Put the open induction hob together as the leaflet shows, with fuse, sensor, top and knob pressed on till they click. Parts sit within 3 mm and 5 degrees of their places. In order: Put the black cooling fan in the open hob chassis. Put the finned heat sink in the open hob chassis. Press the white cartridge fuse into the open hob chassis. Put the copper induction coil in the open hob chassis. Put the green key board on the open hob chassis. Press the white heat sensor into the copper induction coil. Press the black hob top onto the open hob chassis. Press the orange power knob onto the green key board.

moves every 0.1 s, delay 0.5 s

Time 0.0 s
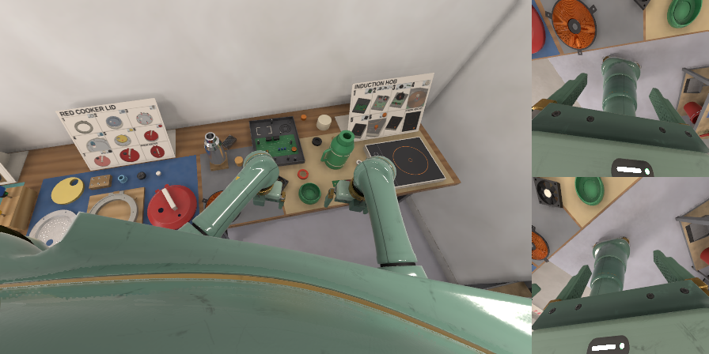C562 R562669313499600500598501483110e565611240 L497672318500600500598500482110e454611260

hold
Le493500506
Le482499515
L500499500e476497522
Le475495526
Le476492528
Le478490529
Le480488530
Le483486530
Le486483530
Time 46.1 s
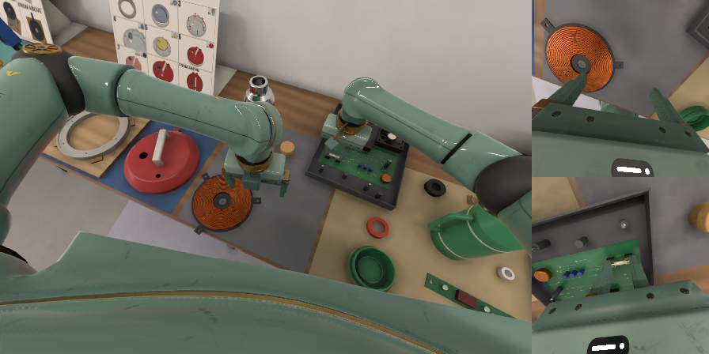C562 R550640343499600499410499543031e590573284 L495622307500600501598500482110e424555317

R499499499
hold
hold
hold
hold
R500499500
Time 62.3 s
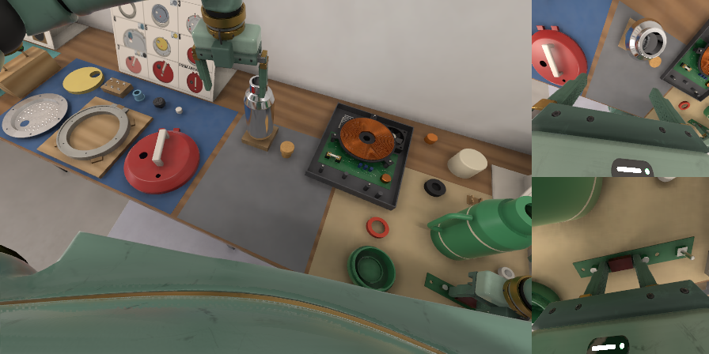C562 R613646250500600499588500452039e638537209 L483586349500600501598500482110e418533318

R482475512497499501500
R470483520494499503500
R464488525493499504500
R464489525494499504500
R464488524494498503500
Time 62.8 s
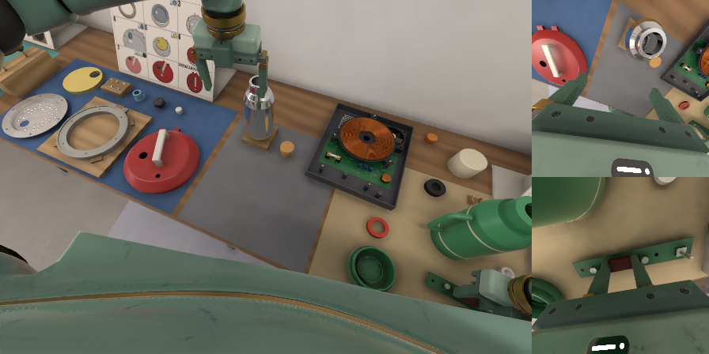C562 R612642251500600499588500452037e637535208 L483586349500600501598500482110e417533318

R463488524494498503500e499521539
R464489524493499504500
R465489525493499504500
R464488524494498503500
R465488525495498503500
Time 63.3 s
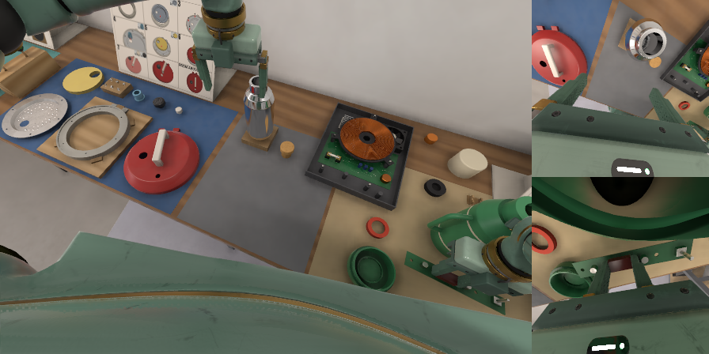C562 R596633262495599489588500453037e638542216 L483586349500600501598500482110e417533318

R467490528496499502500
R471493532499499501500
R476497537503498499500
R480500540505498498500
R484501542506499498500
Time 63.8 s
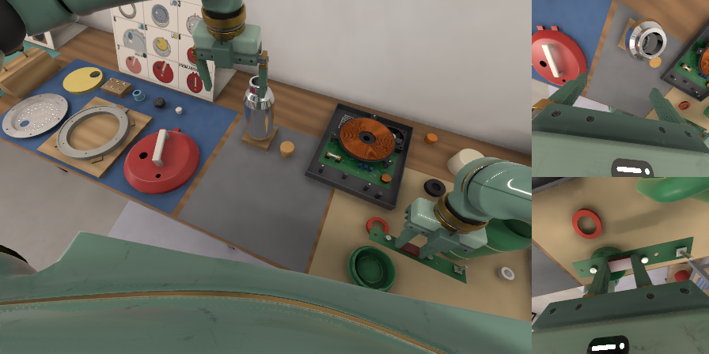C562 R576626275490597477590499457037e635552239 L483587349500600501598500482110e418533318

R487502544507501498500
R490503545507501498500
R491504545507501497500
R493506542509501496500
R494509540511501495500
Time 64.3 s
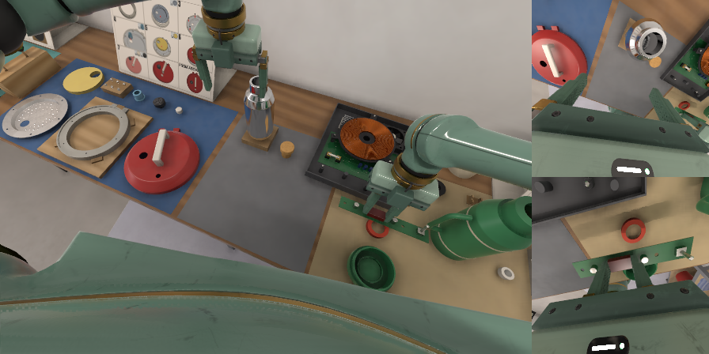C562 R562624294491597478591499459037e625557261 L483587349500600501598500482110e418533318

R496514529510500496500
R499516517507500497500
R501511507
R501504501
hold
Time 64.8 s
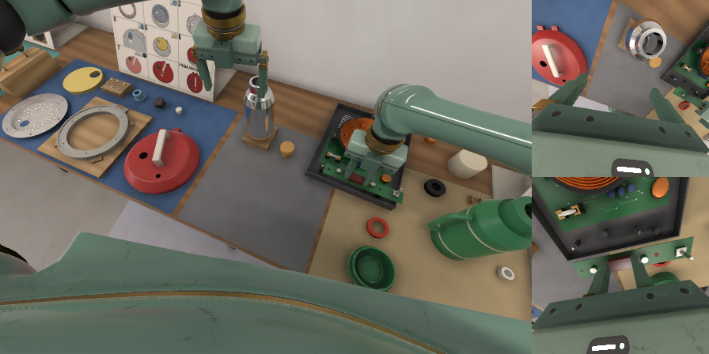C562 R556627318496599491591499458037e613559275 L483587349500600501598500482110e418533318

hold
hold
hold
R500500499
hold
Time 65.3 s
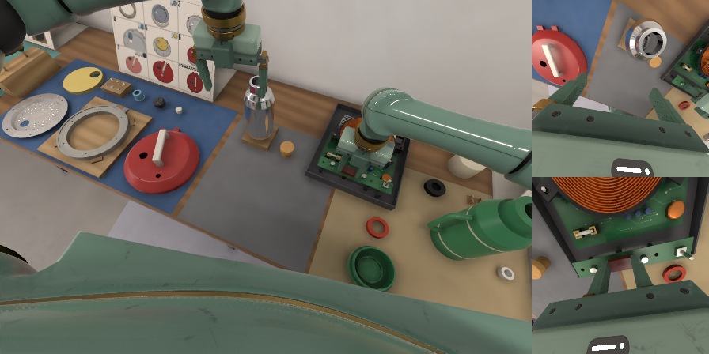C562 R555632325500600499590500457037e608563278 L483587349500600501598500482110e418533318

hold
hold
R500500498
R501501498
R501502498
R500503499
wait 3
R500500500500499500500
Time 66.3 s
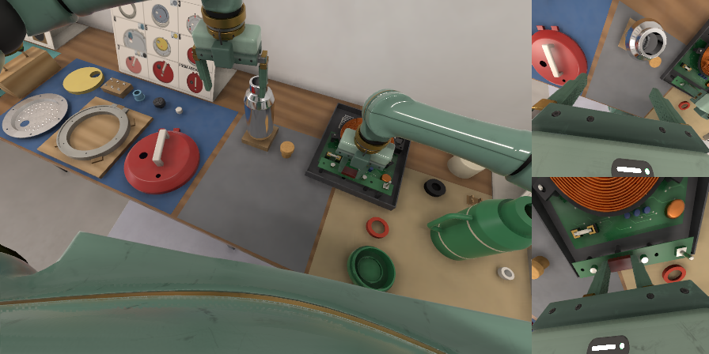C562 R555633324500600499590500457037e609563277 L483587349500600501598500482110e418533318

R501502500
R500504500
R500504500
R500504499
R500504499
R500505500
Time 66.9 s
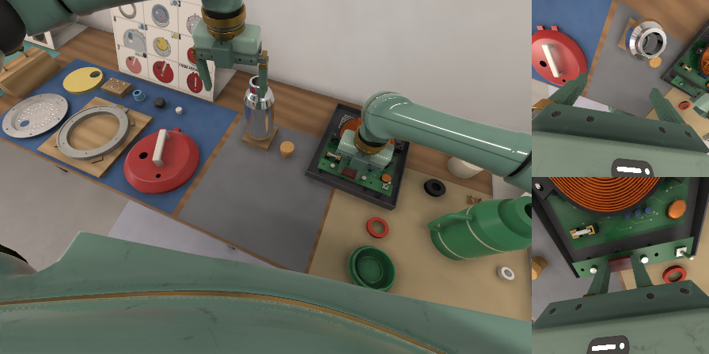C562 R555634324500600498591500458037e608564277 L483587349500600501598500482110e418533318

R500505500
R500503499
hold
hold
R500501499499500500514
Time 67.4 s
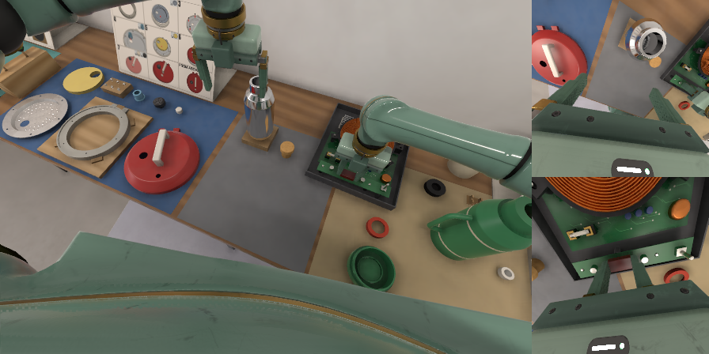C562 R555636324500600498591500458037e608565277 L483587349500600501598500482110e418533318

R500500500500500500505
hold
hold
R500499499
hold
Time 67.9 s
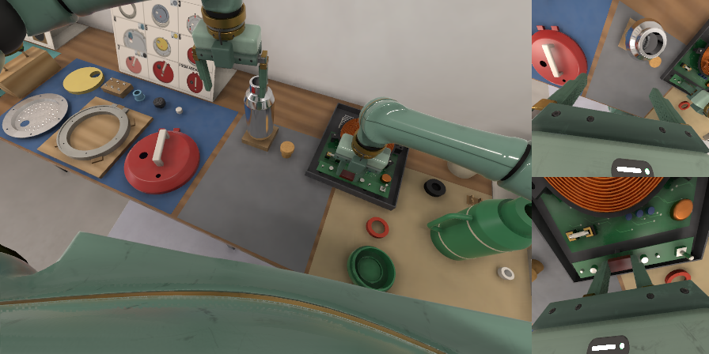C562 R555637325500600499591500458037e608566277 L483587349500600501598500482110e418533318

hold
hold
hold
R500499500
hold
hold
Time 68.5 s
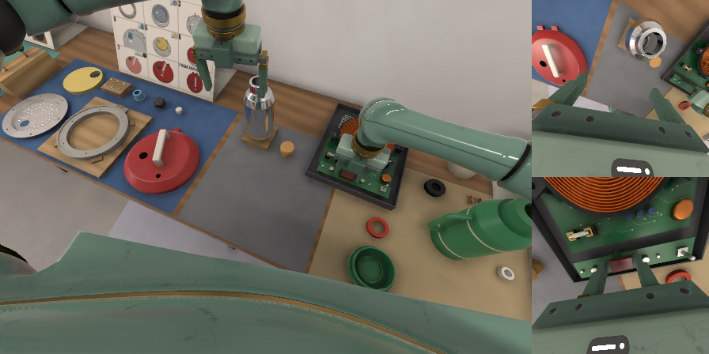C562 R555637325500600499591500458041e608566277 L483587349500600501598500482110e418533318

R501485499
R503470498500499500500
R513463492500493500500
R525463484500485500504
R533465479500480500500
R537467476499478500500
R539467475499477500500
R538468476499477500500
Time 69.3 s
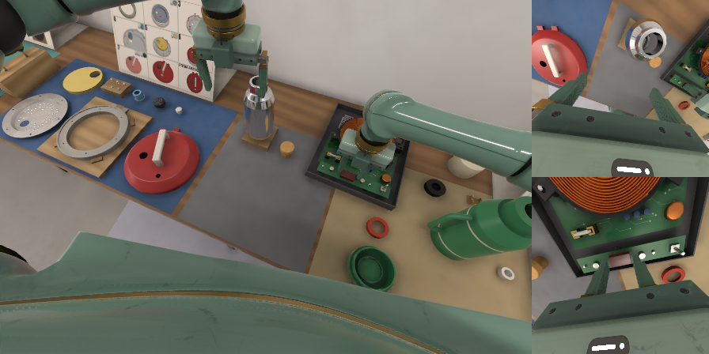C562 R556631324500600499591500459042e610562277 L483587349500600501598500482110e418533318

R539467476499477499500
R540467475499476499500
R539469474499477500500
R541470473499477500500
R542473471499476500500
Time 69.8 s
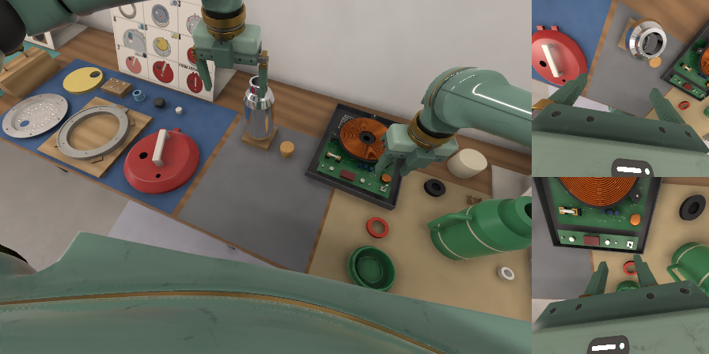C562 R574612314500600500600500493046e625551263 L483587349500600501598500482110e418533318

R541478470499476500500
R541482468500477500500
R542486466500477499500
R543491463499477499500
R543497462499477500500
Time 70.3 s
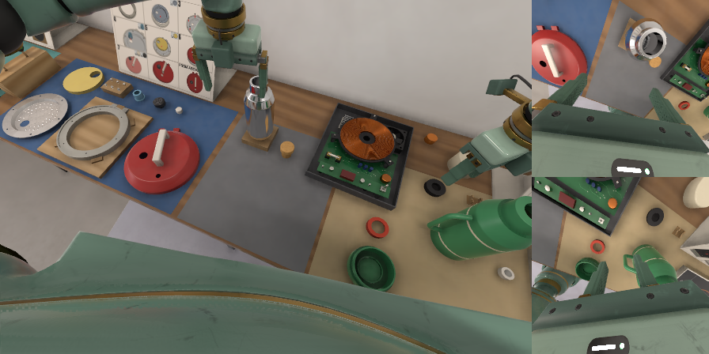C562 R595595301500600500593500536046e636541241 L483587349500600501598500482110e418533318

R541507464500478500500
R538518466500478499500
R532530471499481499500e492499474
R526540475499484500500e494503482
R521546481500486500500
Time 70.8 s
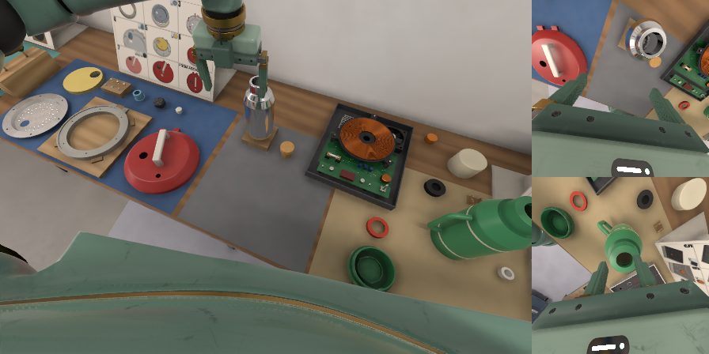C562 R618587283500600500569500573046e638534214 L483587349500600501598500482110e418533318

R516549484500488499500
R510547490500492499500
R505545495501496500500
R501544499
R498544501
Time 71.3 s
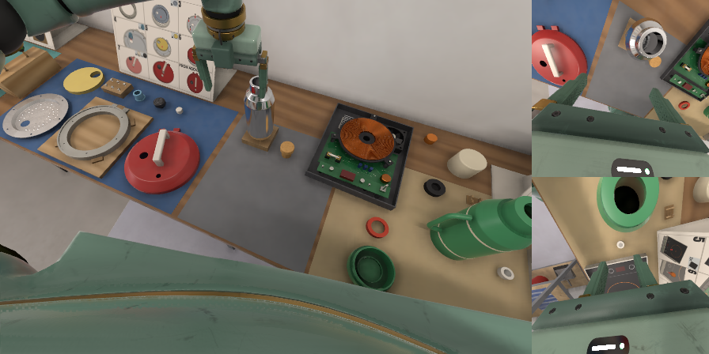C562 R637599267500600500538501593046e634531196 L483587349500600501598500482110e418533318

R497538502500500499500
R497531502
R498517501
hold
R499500500
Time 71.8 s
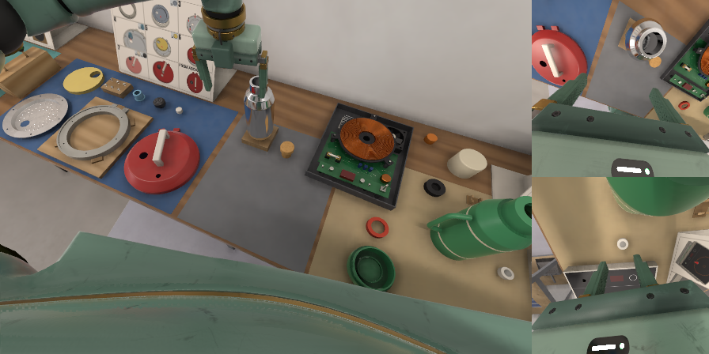C562 R643625262500600500526500597046e635533200 L483587349500600501598500482110e418533318

hold
hold
hold
R499505501
R499510503
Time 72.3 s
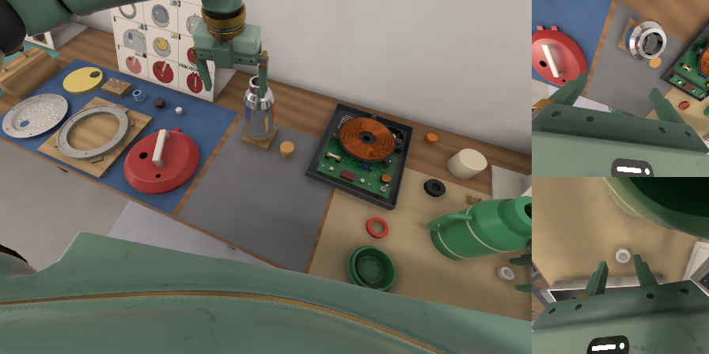C562 R642638263500600500526500597046e637537207 L483587349500600501598500482110e417533318

R499512502
R500510501
R500506500
hold
hold
hold
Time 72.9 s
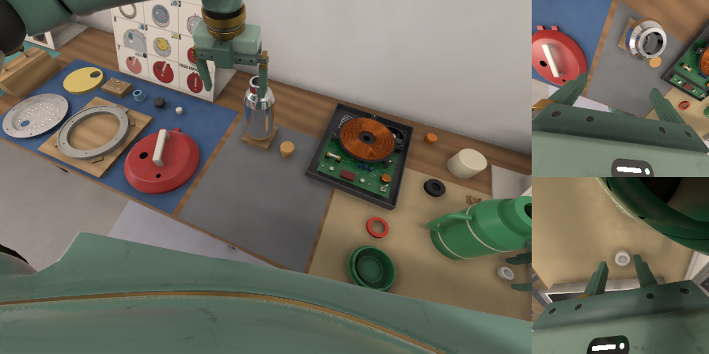C562 R641641264500600500526500597046e638538209 L483587349500600501598500482110e418533318

R500499500500500500460
R500499500500500500460
R500500499500500500472
hold
R500491500
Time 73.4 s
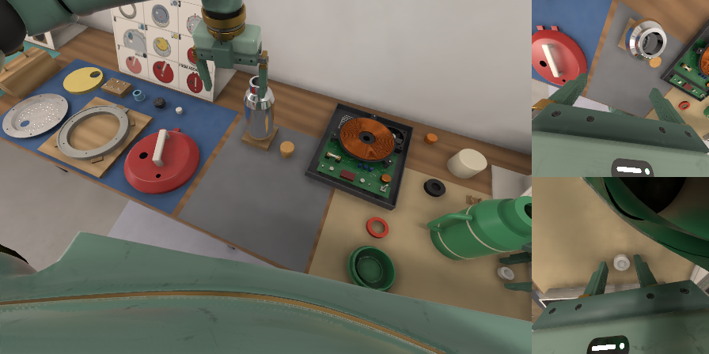C562 R641644264500600500526500597046e638539211 L483587349500600501598500482110e418533318

R500477500
R501462500
R501451499e494490472
R501446499e492493472
R500445501e493494478
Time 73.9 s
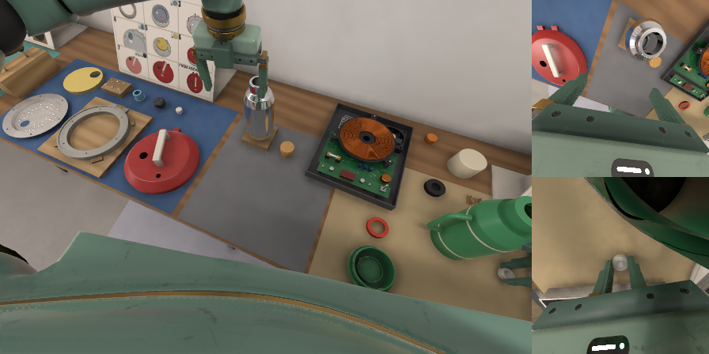C562 R641643264500600500526500597025e638539211 L483587349500600501598500482110e418533318

R499446505e495494486 Le500503500
R495446511e498496495
R491449517
R488452523
R483457529
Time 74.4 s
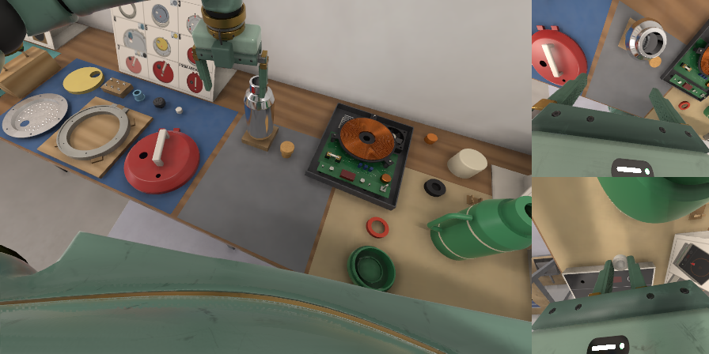C562 R642620264501600500526500597025e635534199 L483586349500600501598500482110e418533318

R478465534
R473476539
R469489543
R466500545
R466507544e501509552
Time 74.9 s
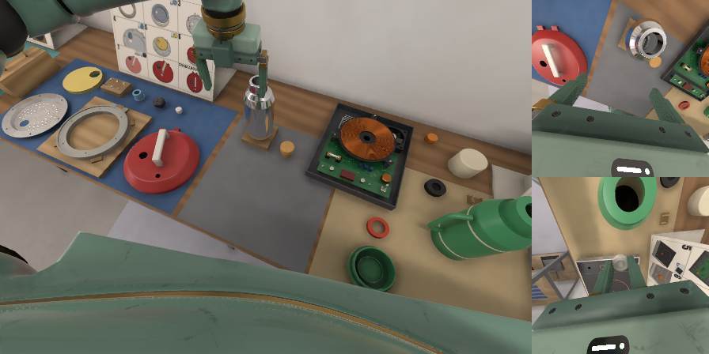C562 R638591272501600500525500597025e635531198 L483586349500600501598500482110e418533318

R467511544e497508551
R468514542e494508547
R468517542
R469520542
R470523541501499500500
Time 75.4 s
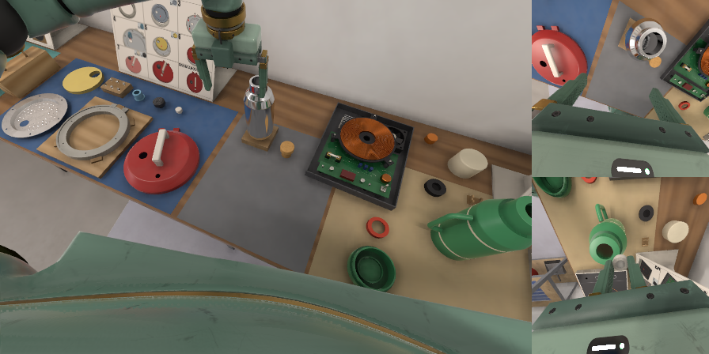C562 R622584294500600499525501597025e639535221 L483586349500600501598500482110e418533318

R472525540
R473526539
R473527539
R473528540
R473528540
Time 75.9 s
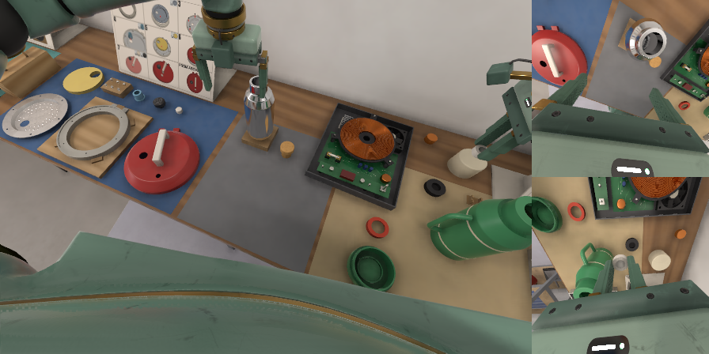C562 R603595319500600499525501597025e632542253 L483587349500600501598500482110e418533318

R473528540
R473528540
R476527535
R481529528
R490529518
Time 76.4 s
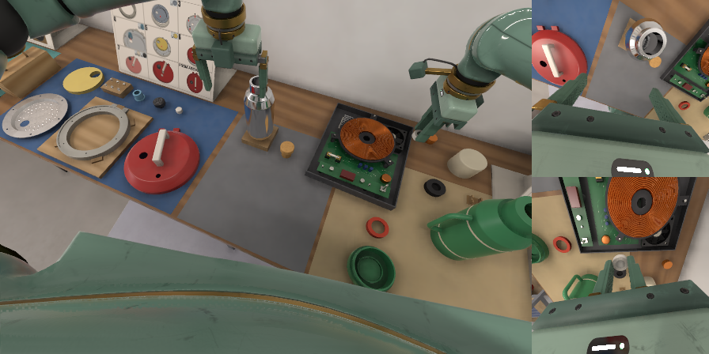C562 R589608338500600498525502597025e620550271 L483587349500600501598500482110e418533318

R497529508
R501522501
R501510500
hold
hold
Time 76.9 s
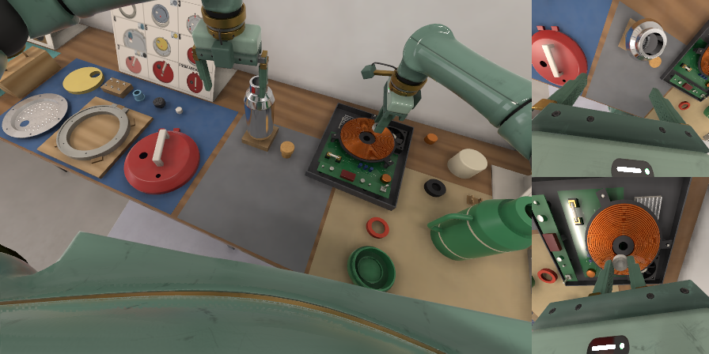C562 R576623356500600498525502597025e598558287 L483587349500600501598500482110e418533318

R501500499
hold
R500502500500500499500
R499503500
R499504500
R500503500
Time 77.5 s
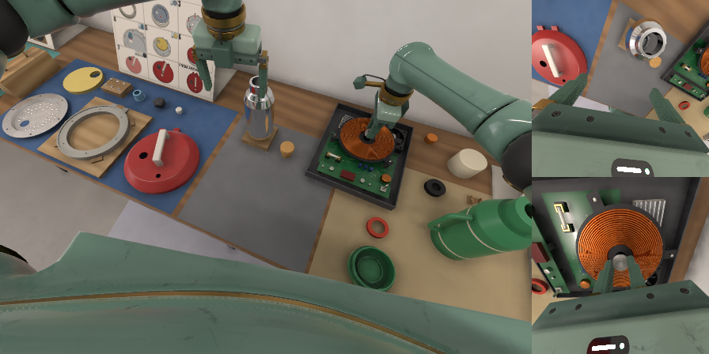C562 R576631358500600500525500597025e593562289 L483587349500600501598500482110e418533318

hold
R500500499
hold
hold
hold
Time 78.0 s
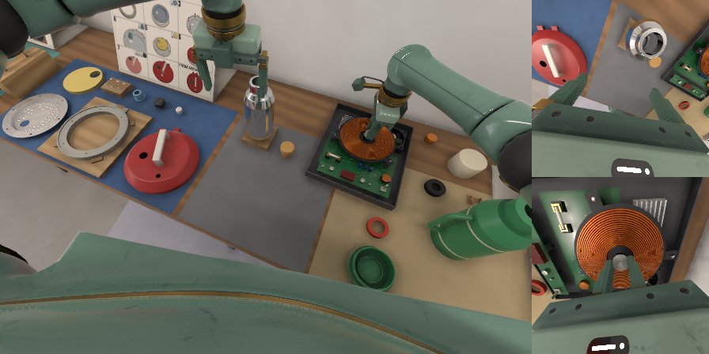C562 R576632358501600500525500597025e592562289 L483587349500600501598500482110e418533318

R499502499
R499503499
R499504499
R500505499
R500505500
R500504500
R500504499
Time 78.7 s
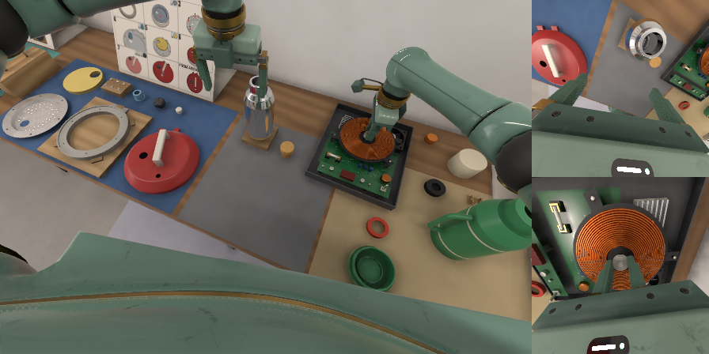C562 R575634358501600500525500597025e591563289 L483587349500600501598500482110e418533318

R500504499
R500500500500500500500
R500500499
hold
hold
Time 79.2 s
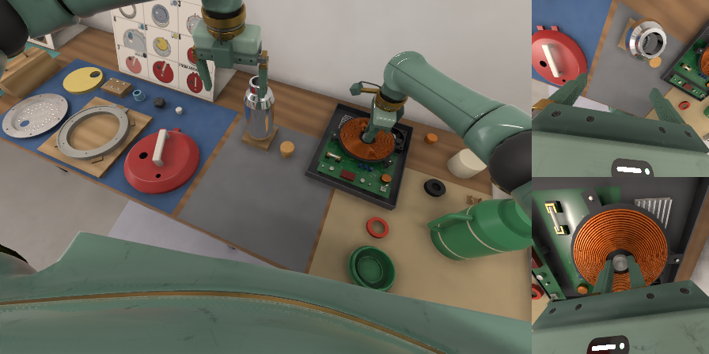C562 R575636358501600499525501597025e590564289 L483587349500600501598500482110e418533318

hold
hold
R500499499
R500498499
hold
hold
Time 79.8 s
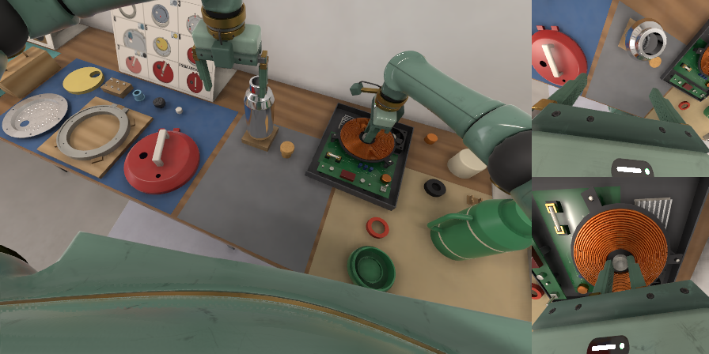C562 R575636358501600499525501597025e590564289 L483587349500600501598500482110e418533318

R500499499500500500515
R500500499
hold
hold
hold
R499487500
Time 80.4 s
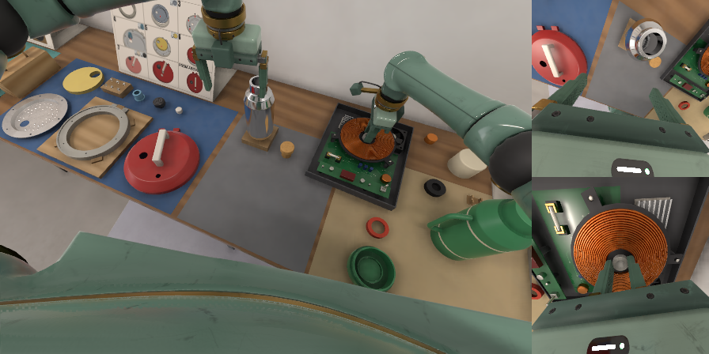C562 R575636357501600499525501597025e590564289 L483587349500600501598500482110e418533318

R499475499
R496465498500504500500
R490461496500510500500
R481463492500520500500
R474468489500529500500
R475475490500529501500
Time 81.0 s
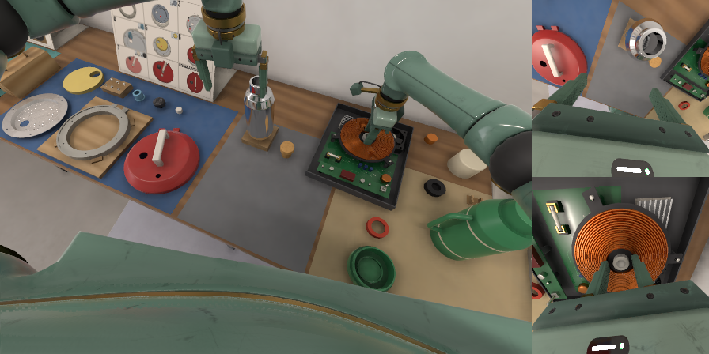C562 R575634357501600499525501597040e591563289 L483587349500600501598500482110e418533318

R481483492499522501500
R490491495499512500500
hold
hold
hold
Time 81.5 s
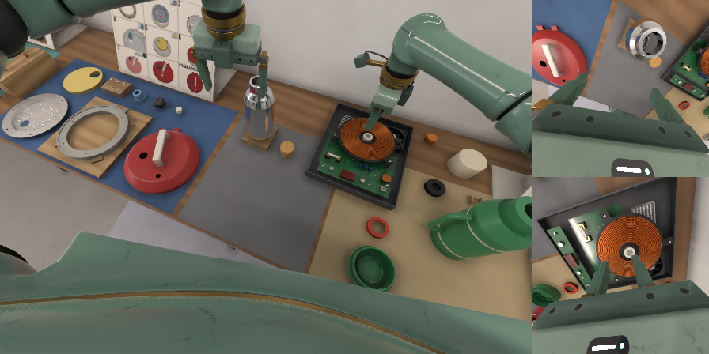C562 R568615354501600500551499586040e597555288 L483587349500600501598500482110e418533318

B500497497
B499490490
B498480480
B497469469
B497460460
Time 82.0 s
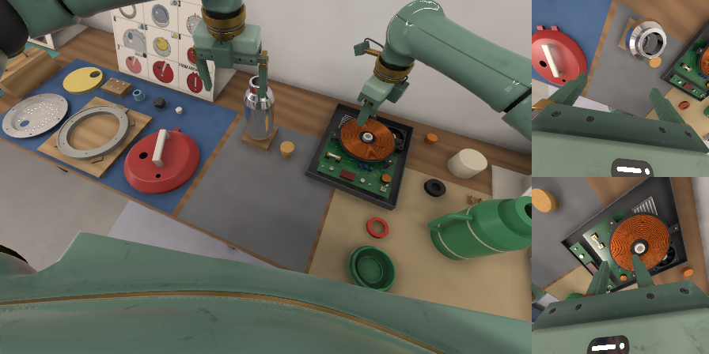C562 R563611352501600499568500574040e598553289 L483587349500600501598500482110e418533318

B496454453
B494450448
B494447446
B494448448
B495450450
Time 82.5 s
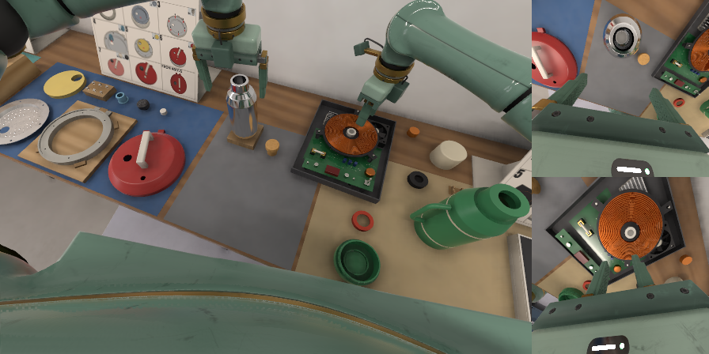C562 R563611352501600499567500574040e598553289 L484587349500600501598500482110e418533318

B496456455
B496464463
R498499499500500500500 B497473473
B499483483
B500492492
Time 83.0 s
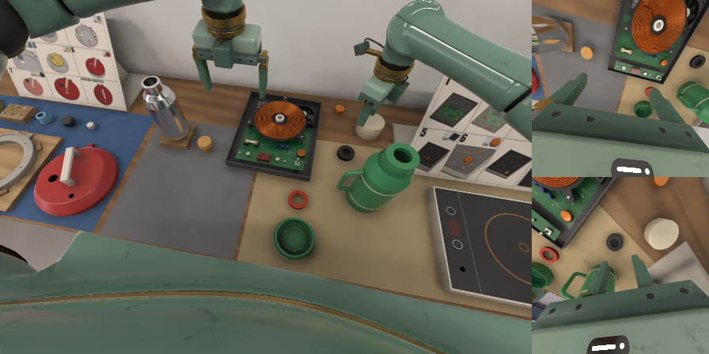C562 R563611352501600499567500574040e597553289 L483587349500600501598500482110e417533318

B503490489
B507479478
B510466465
B512456454
B514448447
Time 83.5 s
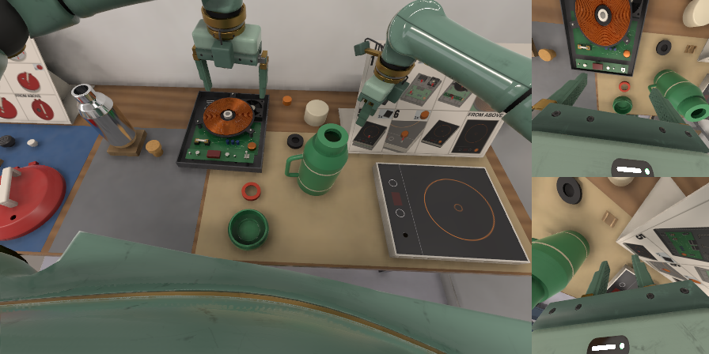C562 R563611352500600499567501574040e597553289 L483586349499600501598501482110e417533318

B515443442
B516442441
B515445444
B513452450
B511461459
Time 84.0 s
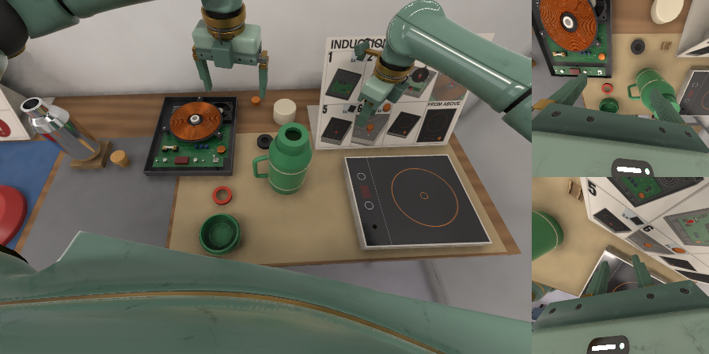C562 R563611352501600499567500574040e598553289 L483587349500600501598500482110e417533318

B508473472
B504486485
hold
hold
hold
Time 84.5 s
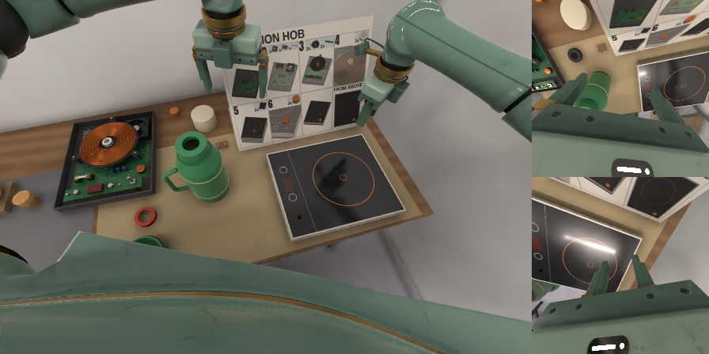C562 R563611352500600499567501574040e597553289 L483587349499600501598501482110e417533318

hold
hold
hold
hold
hold
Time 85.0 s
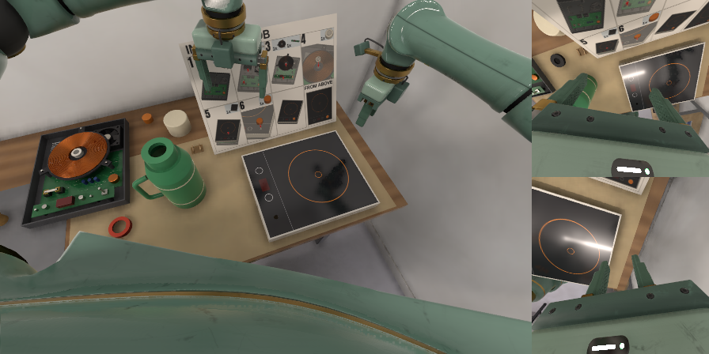C562 R563611352501600499567500574040e598553289 L483587349500600501598500482110e418533318

hold
R495503487500503500505 L506507501500513501500
R490506474500506500513 L511514502500527501495
R487509464500508500500 L516520503500537502500
R484511457500509500508 L518523504500543502497
